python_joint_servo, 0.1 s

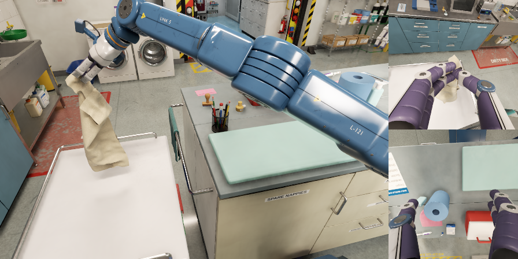R joints 162 0 76 0 -85 -90, 546 -225 422, 0 0 -100, 0 100 0, 126, tips 0 -75 146, 12 74 147, -12 74 147. L joints 163 56 47 -85 -55 144, 491 860 445, 29 74 -61, 96 -25 15, 0, tips 0 7 146, 12 -3 146, -12 -3 148. Torso joints 783. Camera -136 678 676, 79 -15 -59, -21 -98 -3
right.servo_j([2.825, 0.000, 1.333, 0.000, -1.475, -1.571])
right.gripper.move(0.126)
right.move_thumb(0.000, -0.075, 0.146)
right.move_index(0.012, 0.074, 0.147)
right.move_middle(-0.012, 0.074, 0.147)
left.servo_j([2.845, 0.972, 0.825, -1.483, -0.966, 2.505])
left.gripper.move(0.000)
left.move_thumb(0.000, 0.007, 0.146)
left.move_index(0.012, -0.003, 0.146)
left.move_middle(-0.012, -0.003, 0.148)
torso.move(0.783)

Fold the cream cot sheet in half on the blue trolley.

left.servo_j([2.796, 0.956, 0.825, -1.417, -0.849, 2.514])
left.move_thumb(0.000, -0.011, 0.136)
left.move_index(0.012, 0.009, 0.140)
left.move_middle(-0.012, 0.013, 0.140)
